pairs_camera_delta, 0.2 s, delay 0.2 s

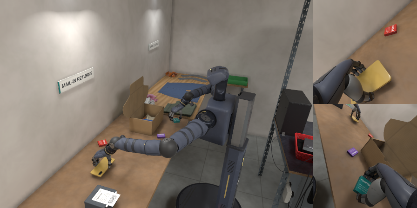R 157 131 1842, -4 92 40, -95 9 -30, 45, tips 15 12 124, 20 73 126, 4 73 125, -12 72 121, -28 69 109. L -319 365 1368, -5 91 41, 91 21 -35, 69, tips 15 -6 125, 21 -90 126, 4 -90 126, -12 -85 122, -26 -83 111. Base. Camera 1742, 3 -91 -41

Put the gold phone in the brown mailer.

R: position x=-10 y=-43 z=-7 rotation rx=+0.2 ry=+1.6 rz=+0.6 grip=-15 thumb thumb_x=+0 thumb_y=+13 thumb_z=-1 index index_x=+1 index_y=-7 index_z=-2 middle middle_x=+0 middle_y=-4 middle_z=-1 ring ring_x=+0 ring_y=-2 ring_z=+0 little little_x=+0 little_y=+0 little_z=+0 | L: position x=+11 y=-25 z=+3 grip=-15 thumb thumb_x=+1 thumb_y=-26 thumb_z=-2 index index_x=-1 index_y=+15 index_z=+0 middle middle_x=+0 middle_y=+9 middle_z=-1 ring ring_x=+0 ring_y=+1 ring_z=+0 little little_x=-1 little_y=-3 little_z=-1 | base forward=+0 left=+0 turn_left=+0.0
